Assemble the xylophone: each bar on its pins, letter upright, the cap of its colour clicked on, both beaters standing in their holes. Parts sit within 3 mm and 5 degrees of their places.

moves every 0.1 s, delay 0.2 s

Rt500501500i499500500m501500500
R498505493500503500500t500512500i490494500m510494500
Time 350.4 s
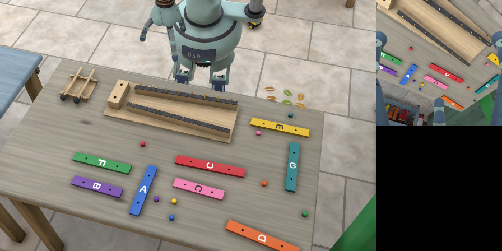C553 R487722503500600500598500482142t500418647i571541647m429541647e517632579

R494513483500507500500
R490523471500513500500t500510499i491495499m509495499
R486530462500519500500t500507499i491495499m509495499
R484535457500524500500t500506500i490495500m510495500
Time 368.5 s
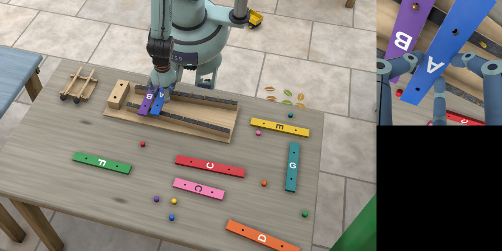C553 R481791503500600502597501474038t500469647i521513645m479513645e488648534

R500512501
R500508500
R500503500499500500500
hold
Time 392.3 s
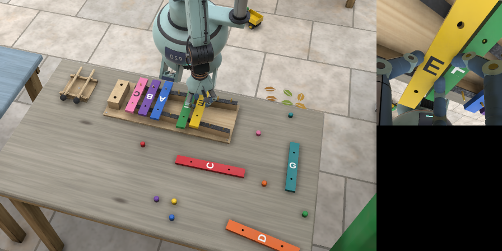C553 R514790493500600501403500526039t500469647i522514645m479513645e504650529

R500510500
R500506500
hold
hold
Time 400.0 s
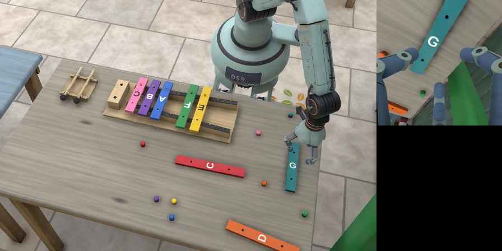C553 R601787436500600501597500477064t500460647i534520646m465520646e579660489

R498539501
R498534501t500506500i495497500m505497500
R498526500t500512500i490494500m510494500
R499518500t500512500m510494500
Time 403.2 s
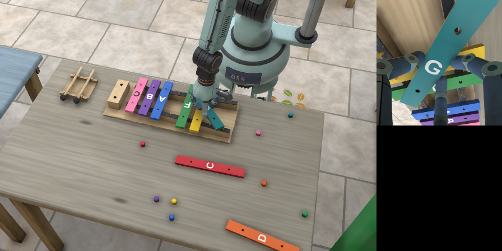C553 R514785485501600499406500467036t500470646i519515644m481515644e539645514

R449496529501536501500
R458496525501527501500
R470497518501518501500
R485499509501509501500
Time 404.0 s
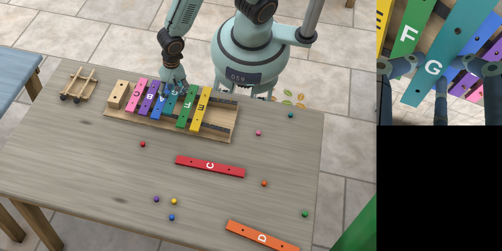C553 R489783500500600500404500526036t500470646i519515644m481515644e528646520

R499513497499500498500
R499517497499500498500
R500517499
R501516500
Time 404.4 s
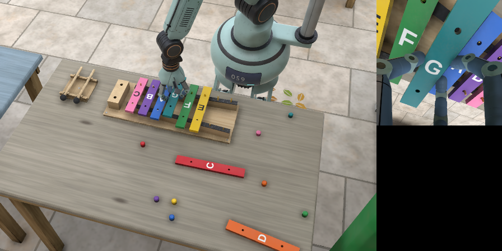C553 R489789499502600499403502526036t500470646i519515644m481515644e525649518

R500515500
R500512500
R500511500
hold
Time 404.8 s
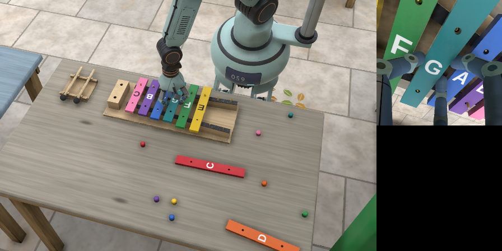C553 R489794499502600499403502526036t500470646i519515644m481515644e520653515

R500502500
hold
hold
Rt500509497i496495498m504495498
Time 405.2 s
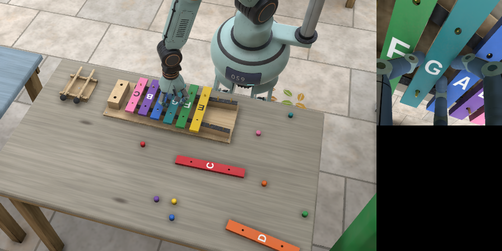C553 R489796499502600499403502526036t500470646i519515644m481515644e519654514

Rt500503499i499498499m501498499
Rt500499500i501500500m499500500
Rt500497500i503501500m497501500
Rt500495500i505502500m495502500
Rt500494500i510503501m490503501
Rt500494500i509502502m490502502
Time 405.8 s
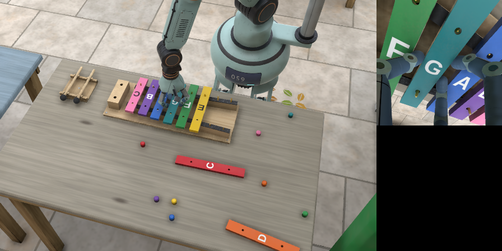C553 R489796499502600499403502526042t500467646i521517644m479517644e519654514

Ri507501502
R501498500t500494501i505501502m495501502
R501486498500499499500t500494501i504501501m496501501
R504476494500496499500t500501501i497497501m502498501
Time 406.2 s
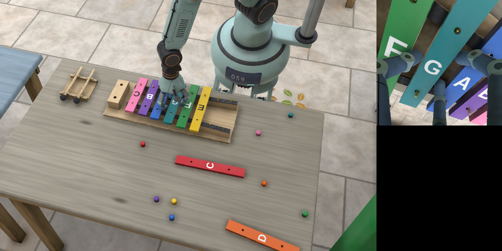C553 R489796499502600499403502526052t500465646i529517646m471517646e520654515

R514478476500486500500t500504500i496497500m504497500
R524487458499474500500i495497500m505498500
R529495448499466500500t500505500i495497500m505497500
R530499447499463500500t500505500i495497500m505497500
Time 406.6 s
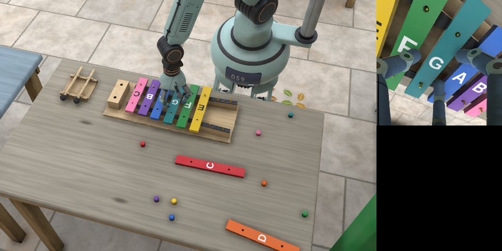C553 R494788492502600499401502511050t500465647i528516647m472516647e528649514

R530501448498460500500t500505500i495497500m505497500
R528501451498460500500t500505500i495497500m505497500
R527501452498459500500t500505500i495497500m505497500
R527501454498459500500t500505500i495497500m505497500
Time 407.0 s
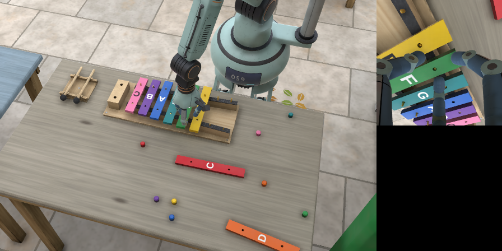C553 R506787470502600499410501456038t500471647i523513647m477513647e535652505

R526502455497459501500t500505500i495497500m505497500
R525502457497460501500t500505500i495497500m505497500
R525501457498459501500t500505500i494497500m505497500
R524501457498459502500t500505500i494497500m505497500
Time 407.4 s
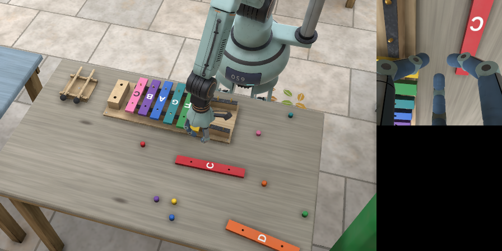C553 R519788448502600498459498409024t500478647i516509647m483509647e540656497

R524501458497460502500t500505500i494497499m505497499
R524501459497460502500t500505500i494497499m506497499
R524501459498460502500t500505500i495497500m505497500
R524501458498460503500t500505500i496497500m504498500
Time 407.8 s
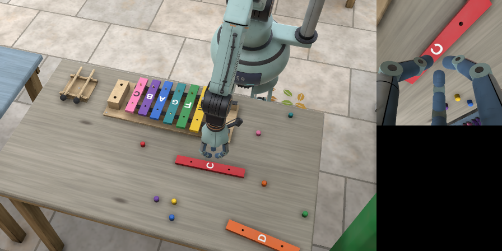C553 R529788432501600496511496401012t500483647i510506647m488506647e545662489

R525501457497460503500t500505500i495497500m504498500
R525501457497460503500t500505500m505498500
R526501456497460503500t500505500
R526502454497461504500t500506500m504498499
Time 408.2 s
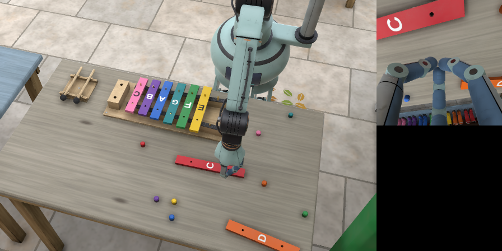C553 R540788413500600493566495425001t500489647i506503648m492504647e551670481

R528502451497460504500t500504498i494497497m506497497
R529501450498460504500t500505498i493496496m508496496
R529501449498462504500m507496496
R528502451497467504500t500505498i493496496m508496496
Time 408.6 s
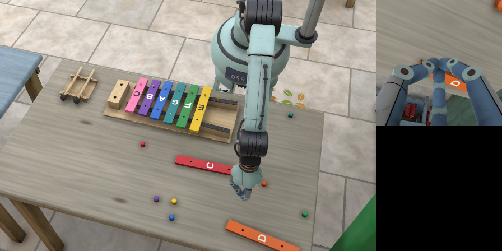C553 R552789393500599490597498476000t500492648i506504648m493504648e557684472

R523502460497474503500m507496496
R517501471498482502500
R507500485498492501500
R502500495i494496496m506496496
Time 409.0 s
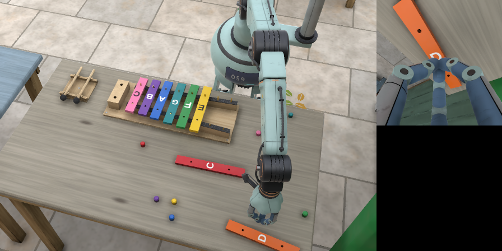C553 R563789374500599488598503521000t500492648i506503648m494504648e563704464

hold
Rt500504497
R499502499500500500500
R498511498
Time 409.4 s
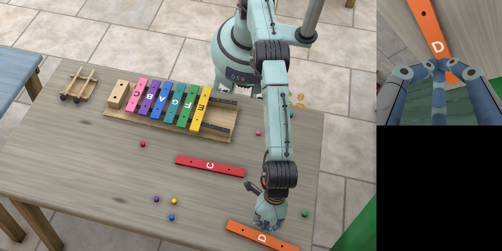C553 R564789372500599486597504525000t500492647i506503648m494503648e563705464

R498522496
R498529495
R498531496
R499524498
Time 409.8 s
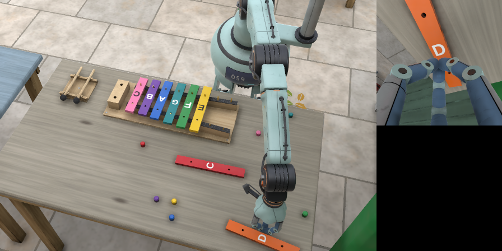C553 R564795370500599486597504526000t500492647i506503648m494503648e563714463

R500515500
R500507503
R500503508i495497497
R500503512i496497497m506497496
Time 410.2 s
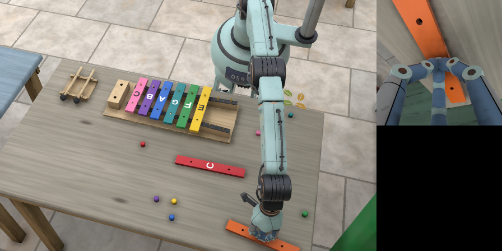C553 R563804370500599486597504526000t500491647i505502647m493503648e563719462

R500503516
R500502518t500510495i489494493m513493492
R500502519t500522487i474485479m527485478
R501501517t500531477i463479462m537479462
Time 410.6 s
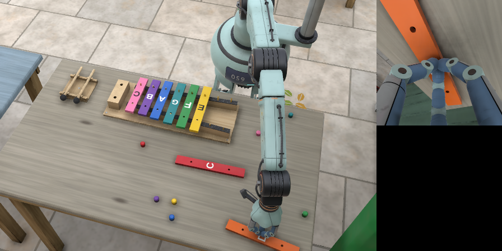C553 R563804375500599486597504525000t500492647i506503647m493503647e562707464

R501500516t500531476i463478460m538478460
R500499514m538479460
R500498510
R500496505i463479461
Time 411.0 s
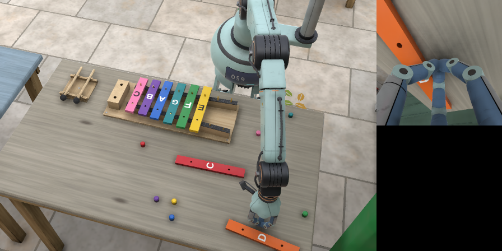C553 R563805382500599486597504525000t500494646i505503646m495502646e562698466

R500494502t500530477
R500495500
Rt500525482i468481469m533481469
Rt500519487i474484478m526484478
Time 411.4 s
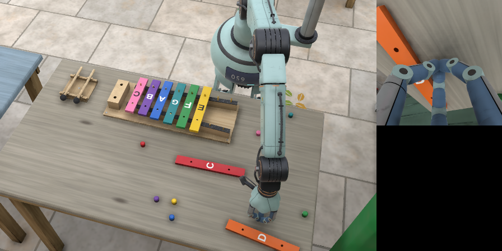C553 R563803384500599486597504525000t500494646i505503646m495502646e562696467

R500500500t500513491i481488485m519488485
R500498500t500509493i486491489m514491489
R500487500500502500500t500499497i497497495m504497495
R500477500500506499500t500480500i517510500m483509500
R500478499499519499500t500470501i531518501m469517501
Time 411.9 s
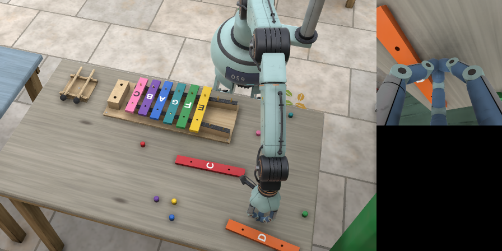C553 R563801384500599486597504524000t500491645i506502646m494501646e562694467

R500486499499532498500t500470502i530518502m470518502
R500493499499537497500m481512501
R500496498500539497500t500494500i508505500
R500497498500540497500i502502500m498502500
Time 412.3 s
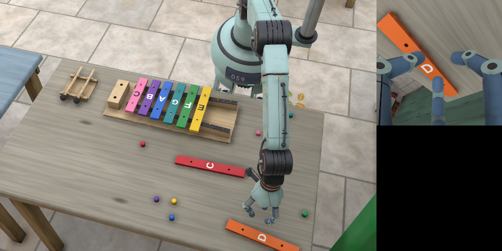C553 R563794384497599485600501492059t500462647i532517647m467517647e563690469

R500497499500540497500m500501500
R500497499500541497500i499500500
R500497498501540497500t500501500m501500500
R499498498501539496500
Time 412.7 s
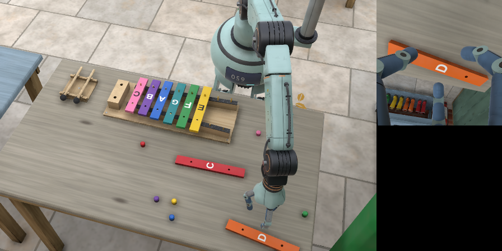C553 R563792383494599488578497437067t500459646i536520647m464520647e564692468

R499497498501539496500i499500500
R499497499501539496500t500501500m501500500
R500497499501540495500i499500500
R499497498502540495500
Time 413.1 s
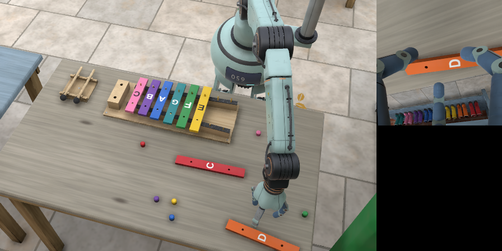C553 R563791383494600494523496403066t500459647i536520647m464520647e564696467

R499497498502537495500
R499497499502529496500
R499498500501521497500
R500499499501511499500
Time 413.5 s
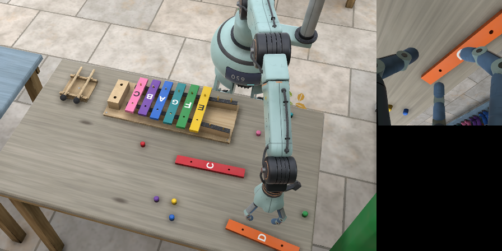C553 R563790382499600499474498403065t500460647i535520647m465520647e562700465

hold
R500500500500500500500
hold
R500500500
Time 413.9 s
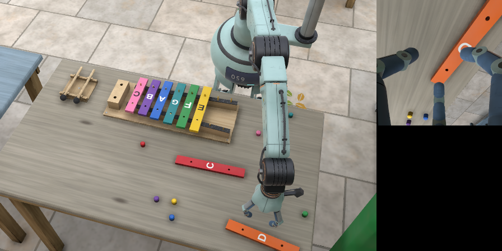C553 R563789382500600500461500408065t500460647i535520647m465520647e562701465

R500500499500499500500t500505500i495497500m505497500
R501500498499490500500
R501500496498479500500t500505500i495497500m505497500
R501500494498469500500t500505500i495497500m506497500
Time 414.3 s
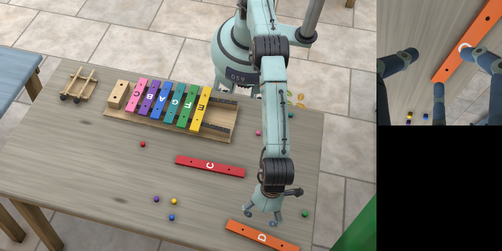C553 R563789382500600499466500406057t500464647i532518647m468518647e562701465

R500500493498461501500t500505500i495497500m505497500
R500500493498458502500t500505500i495497500m506497500
R501500493497457502500t500505500i495497500m506497500
R501500494497457502500t500505500i495497500m506497500
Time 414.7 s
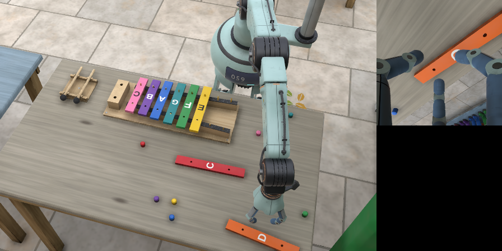C553 R563789379500600497511497401046t500469646i527516647m473515647e562703465

R501500495497458503500t500505500i495497500m506497499
R501500494497458503500t500505500i495497500m506497499
R501500494498457503500t500505500i495497500m505497500
R500500494498458504500t500505500i495497500m504497500
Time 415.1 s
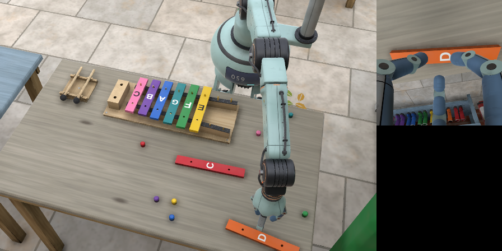C553 R563789377500600492568494427033t500475646i521512647m480512647e562703465

R500500494497458505500t500505500i495497500m504497500
R501500493497458505500t500505500i495497500m505497500
R501500493497460505500t500505500i495497500m505498500
R500500494498468504500t500505500i495497500m505497500
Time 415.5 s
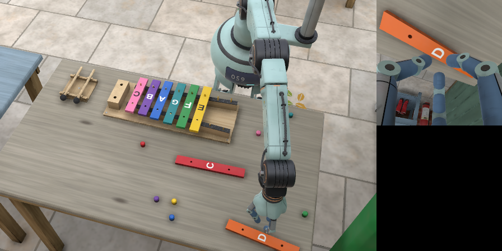C553 R564789374500599489598498482020t500481646i516509647m485508647e563704464

R500500496499477503500t500505500i495497500m505497500
R500500498499487502500t500505500i495497500m505497500
Rt500505500i495497499m505497499
Rt500505500i494497499m505497499
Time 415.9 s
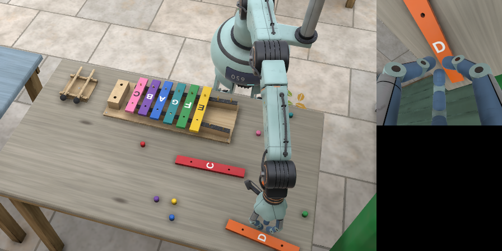C553 R564789371500599486597503524007t500487647i510506647m491505647e563705464

Rt500505500m504498500
R500502499t500505500
R499512498t500505498i494496497m506497497
R499523497501500500500t500505497i493496496m507496496
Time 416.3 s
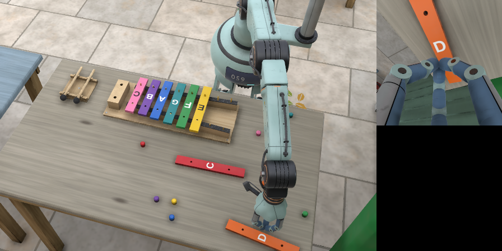C553 R564789371500599486597504526000t500492647i507504648m493504648e563705464

R499529497t500505497i492495496m507495496
R499531498501500500500
R499523499
R500516500m507496496
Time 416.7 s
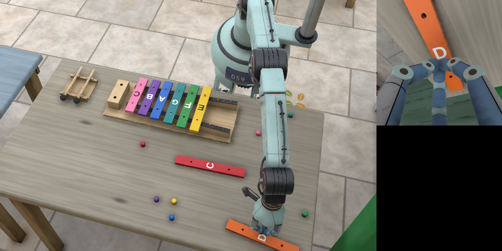C553 R563801370500599487597503526000t500492647i506503648m494503648e563717462

R500507503
R500503508
R500503512i495497497
R500503515t500517491i480489486m522489485
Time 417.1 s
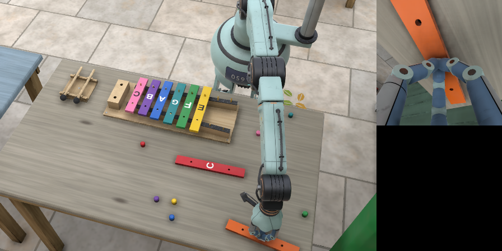C553 R563804371500599487597503526000t500492647i505503647m493503648e562716462

R500503517t500528481i468482470m534481469
R500502518t500533474i462478459m539478458
R500502518t500532475
R500500516m538478459
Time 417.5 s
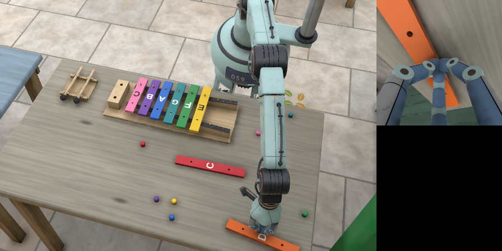C553 R563805378500599487597503526000t500494646i505503647m495503647e562705464

R501499513t500531476
R501498509
R500496505
R500493502
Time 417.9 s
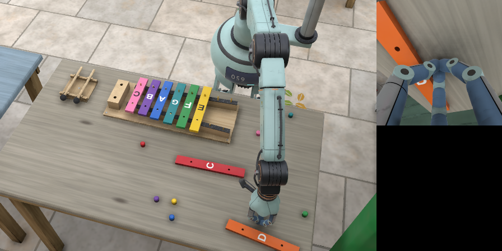C553 R563805383500599487597503526000t500495646i505503647m495503647e562698466

R500495500
Rt500526481i467481468m534481468
R500500500t500520486i473485477m527485477
Rt500514491i481489485m520489485
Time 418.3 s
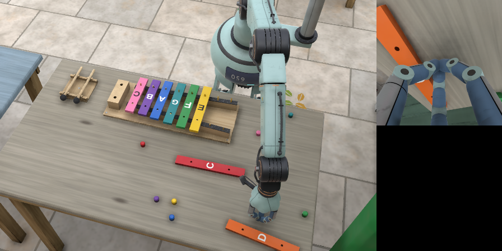C553 R563803384500599487597503526000t500495646i505503647m495503647e562696466

R500498500t500510493i485491489m515491489
R500487500500502500500t500499497i496497494m505497494
R500477500500506500500t500479500i517509500m484509500
R500477499499519499500t500467500i531517500m470518500
